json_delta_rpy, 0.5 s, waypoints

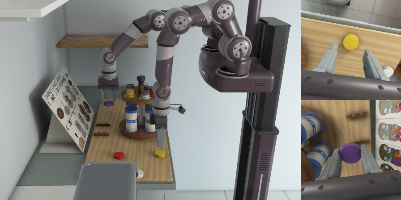R 576 -21 153, 2 1 -100, 100 2 2, 43. L 346 228 86, 0 0 -100, 2 100 0, 56. Base. Camera 436 1548 798, -3 -93 -37, -100 3 1

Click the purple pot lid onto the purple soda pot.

{"right": {"position": {"x": -50.0, "y": -63.5, "z": 82.6}, "rotation": {"roll": -0.5, "pitch": 0.7, "yaw": 5.8}, "grip": 0.35}, "left": {"position": {"x": -0.1, "y": -0.2, "z": 0.2}, "rotation": {"roll": 0.0, "pitch": -0.1, "yaw": 0.0}}, "base": {"forward": -0.1, "left": -0.1, "turn_left": 0.0}}
